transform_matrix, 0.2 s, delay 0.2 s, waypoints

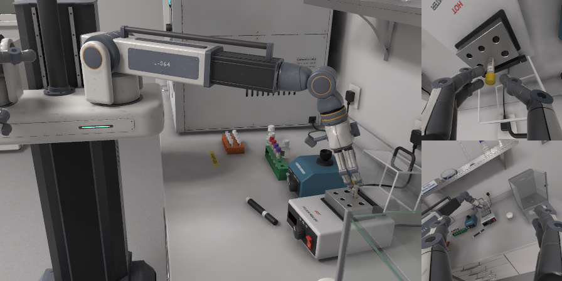R 594 82 466, -3 98 -18, 92 -5 -39, 126, tips 0 -75 146, 12 74 147, -12 74 147. L 370 742 159, 20 35 -92, -87 49 0, 23, tips 0 21 145, 12 -19 146, -12 -20 147. Camera 1181 276 612, -91 13 -38, 14 99 0
right matrix: 0.391 0.920 -0.027 0.594 0.175 -0.046 0.984 0.082 0.904 -0.389 -0.179 0.466; gripper: 0.126; thumb: 0.000 -0.075 0.146; index: 0.012 0.074 0.147; middle: -0.012 0.074 0.147
left matrix: -0.445 -0.873 0.198 0.370 -0.801 0.487 0.348 0.742 -0.400 -0.004 -0.916 0.159; gripper: 0.023; thumb: 0.000 0.021 0.145; index: 0.012 -0.019 0.146; middle: -0.012 -0.020 0.147

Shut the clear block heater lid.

right matrix: 0.391 0.920 -0.027 0.594 0.174 -0.045 0.984 0.082 0.904 -0.389 -0.178 0.466
left matrix: -0.288 -0.935 0.204 0.364 -0.858 0.347 0.378 0.732 -0.424 -0.066 -0.903 0.209
